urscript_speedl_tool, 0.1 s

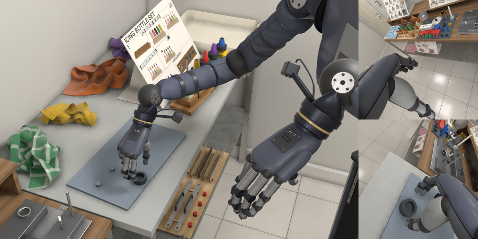R -123 939 964, 0 100 0, -49 0 -87, 59, tips 14 10 124, 24 83 125, 7 84 125, -10 40 66, -22 39 59. L 144 561 523, 0 100 0, 90 0 44, 96, tips 15 12 123, 21 -106 124, 4 -106 125, -13 -107 122, -28 -104 102. Camera 997, 0 62 79, 100 0 0

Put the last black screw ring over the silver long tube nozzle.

speedl(in_tool([0.000, 0.000, 0.000, 0.00, 0.00, 0.00]), a=5) # right
rq_move(98) # right
set_thumb([0.000, 0.000, 0.000]) # right
set_index([0.000, 0.000, 0.000]) # right
set_middle([0.000, 0.000, 0.000]) # right
set_ring([0.000, 0.000, 0.000]) # right
set_little([0.000, 0.000, 0.000]) # right
speedl(in_tool([0.000, 0.000, 0.000, 0.00, 0.00, 0.00]), a=5) # left
rq_move(0) # left
set_thumb([0.000, 0.000, 0.000]) # left
set_index([0.000, 0.000, 0.000]) # left
set_middle([0.000, 0.000, 0.000]) # left
set_ring([0.000, 0.000, 0.000]) # left
set_little([0.000, 0.000, 0.000]) # left
